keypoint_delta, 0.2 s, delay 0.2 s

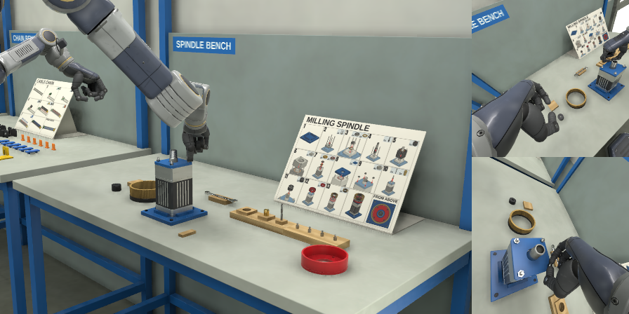R -128 373 1563, -1 100 -1, -7 1 100, 0, tips 17 37 105, 19 57 108, 7 43 65, -10 40 58, -21 40 53. L -459 230 1775, 18 94 -29, -86 1 -51, 8, tips 18 -30 106, 18 -64 108, 6 -44 74, -10 -40 66, -21 -39 59. Base. Camera 1382, 0 22 98, 100 -1 0

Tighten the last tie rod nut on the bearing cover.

R499501497488499505513499499t501506497i501492496m500501498r499501499l500501498 L500500500496500498504500502t500500500i499500500m500500500r500500499l500500500 B500500500
